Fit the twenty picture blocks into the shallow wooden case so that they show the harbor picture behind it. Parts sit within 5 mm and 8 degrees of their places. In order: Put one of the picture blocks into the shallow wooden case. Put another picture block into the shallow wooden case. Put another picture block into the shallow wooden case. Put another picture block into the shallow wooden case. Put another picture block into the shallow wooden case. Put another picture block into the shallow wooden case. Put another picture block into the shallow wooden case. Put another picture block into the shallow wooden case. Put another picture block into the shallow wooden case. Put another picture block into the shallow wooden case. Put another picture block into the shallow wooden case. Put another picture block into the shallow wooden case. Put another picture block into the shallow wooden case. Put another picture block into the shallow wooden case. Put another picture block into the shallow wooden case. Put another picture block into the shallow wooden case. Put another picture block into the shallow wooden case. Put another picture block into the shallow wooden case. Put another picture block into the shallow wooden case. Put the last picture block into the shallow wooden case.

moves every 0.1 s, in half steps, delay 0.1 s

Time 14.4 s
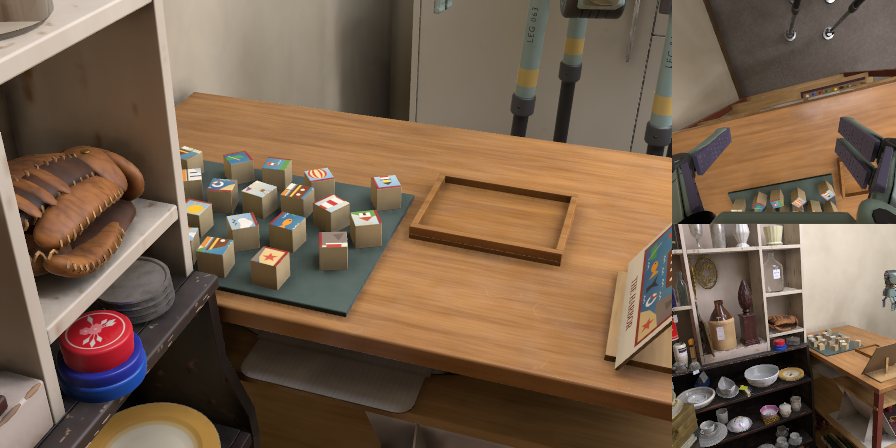C531 R532611622500600500583500445120e604574574

hold
B501499501
B503495502
B506490504
B509485506
B512480509
B515475511
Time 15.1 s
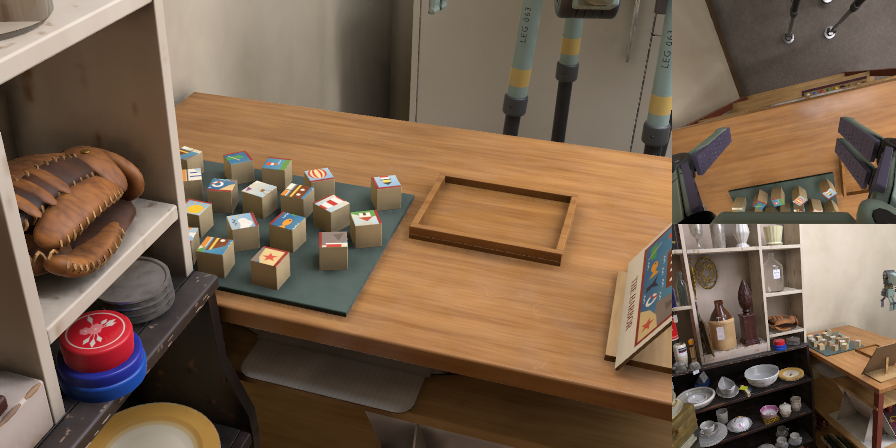C531 R529611621500600500584500445120e602574574

B518470513
B521467514
B523463516
B524461517
B525459518
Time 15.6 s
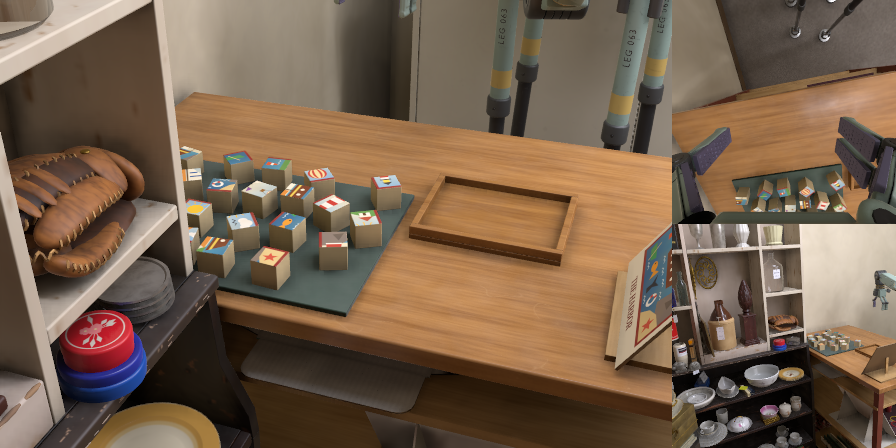C531 R514611616500600500586500450120e589574572

B526457519
B527456520
B527456519
B528455520
B527457519
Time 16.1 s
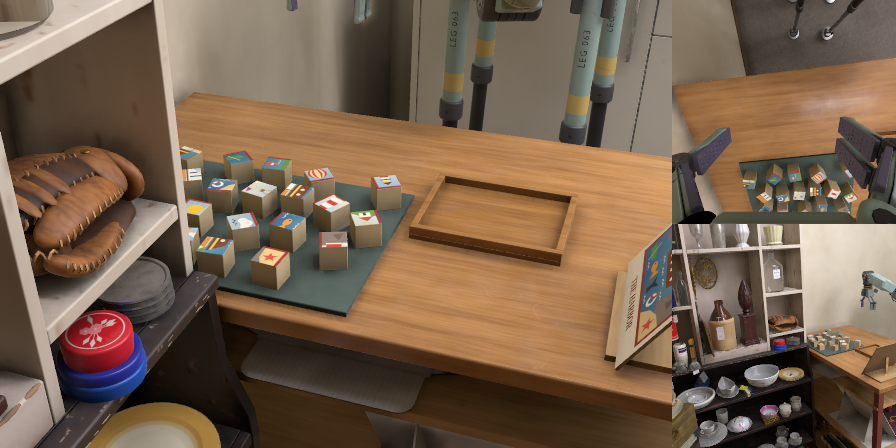C531 R494611607500600500590500456120e572574569

B527458519
B526459518
B524462517
B521465515
B519468514
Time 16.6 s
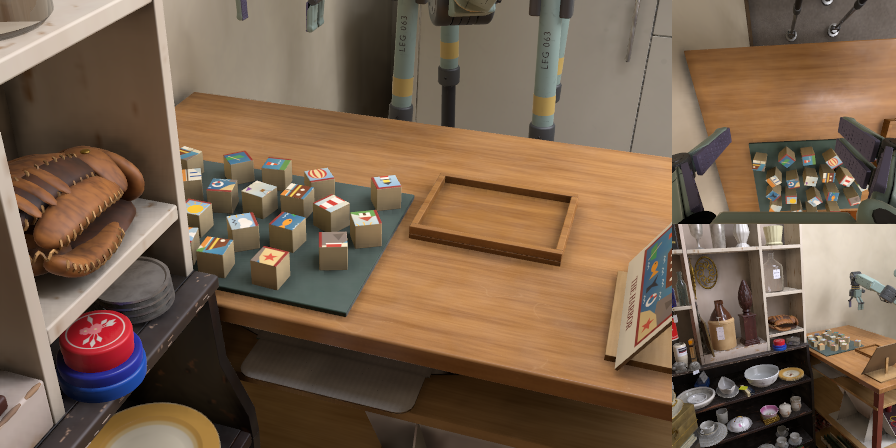C531 R475611597500600500592500462120e556574564

B517472512
B515476511
B512480509
B509485506
B505491504
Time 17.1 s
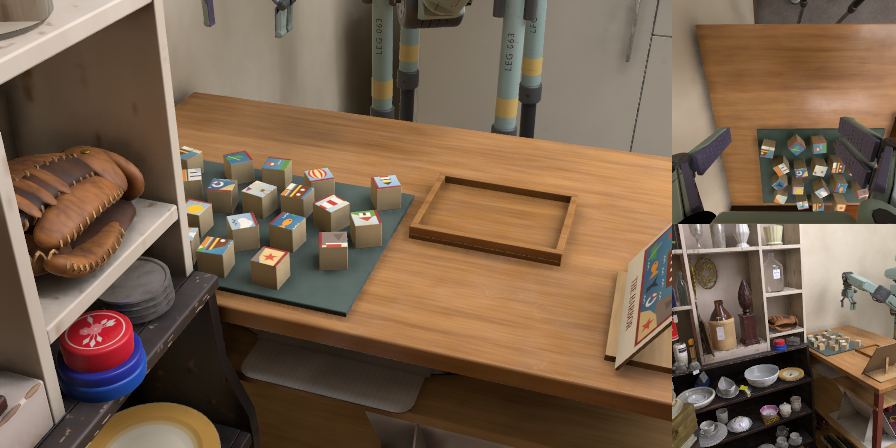C531 R463611590500600500594500466120e545574560

hold
hold
hold
hold
hold
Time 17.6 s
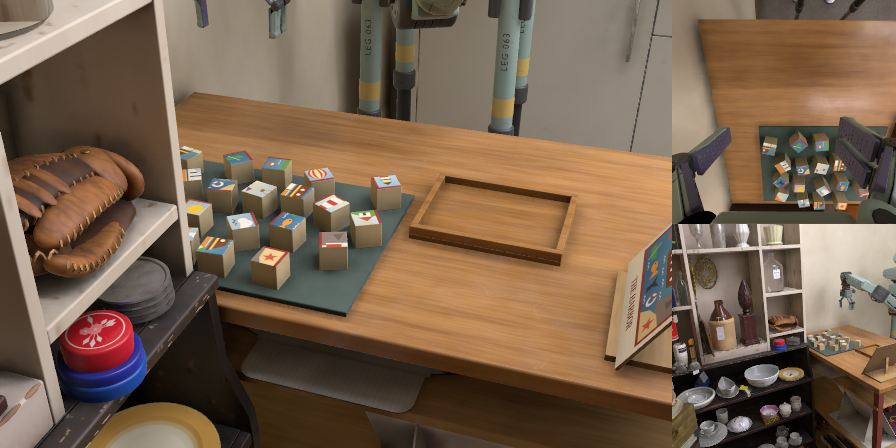C531 R462611589500600500594500467120e544574560

R498502487500500500460
R495506470500500500460
R489514440500500500460
R485522412500500500460
R482528392500500500460
